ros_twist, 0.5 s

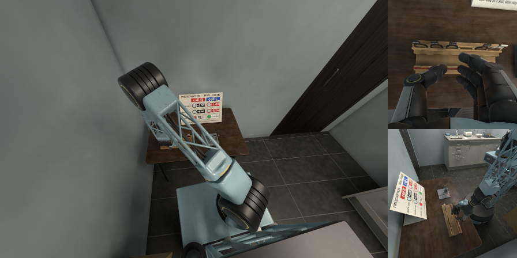R 635 233 93, 49 -11 -86, -14 -99 5, 22, tips 0 -24 176, 30 22 178, 0 22 178, -30 22 178. Camera 14 188 1022, 61 -13 -78, -21 -98 0

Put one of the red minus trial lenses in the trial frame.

twist: {linear: {x: 0.000, y: -0.002, z: -0.035}, angular: {x: 0.00, y: 0.00, z: 0.02}}
gripper: {position: 0.022}
thumb: {thumb_x: 0.000, thumb_y: 0.000, thumb_z: 0.000}
index: {index_x: 0.000, index_y: 0.000, index_z: 0.000}
middle: {middle_x: 0.000, middle_y: 0.000, middle_z: 0.000}
ring: {ring_x: 0.000, ring_y: 0.000, ring_z: 0.000}
